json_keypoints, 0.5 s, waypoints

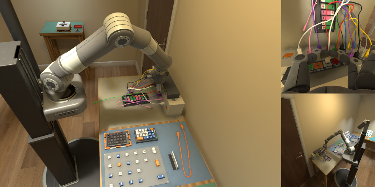R 649 57 952, 10 30 -95, 17 94 31, 0, tips 0 -9 159, 30 126 155, 0 11 162, -30 126 155. Base. Camera 150 -727 1716, 33 66 -68, 92 -39 7
{"arm": {"points": [637.4, 20.8, 1065.8, 647.5, 47.5, 948.8, 650.8, 66.2, 955.1], "thumb": [0.0, -9.2, 158.7], "index": [30.3, 126.2, 155.3], "middle": [0.0, 10.6, 161.5], "ring": [-30.3, 126.2, 155.2]}, "base": [0.0, 0.0, 0.000]}

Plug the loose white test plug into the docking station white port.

{"arm": {"points": [643.3, 21.0, 1062.8, 653.3, 47.6, 945.8, 656.7, 66.5, 952.2], "thumb": [0.0, -3.3, 154.8], "index": [30.3, 126.7, 154.9], "middle": [0.0, 0.7, 155.6], "ring": [-30.3, 126.5, 155.0]}, "base": [-0.2, 0.0, 0.000]}
